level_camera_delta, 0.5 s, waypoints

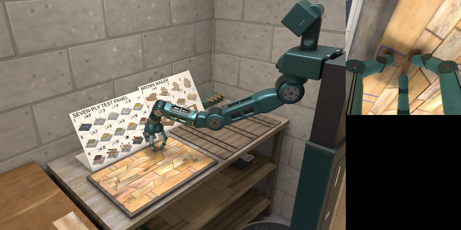R -112 826 1321, 7 100 -7, 68 -10 -73, 36, tips 0 -27 152, 22 12 152, -23 13 153. Base. Camera 867, -1 44 90, 100 3 0

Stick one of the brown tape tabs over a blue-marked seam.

R518505482500500499502t500497503i500500500m501499500 B500500500
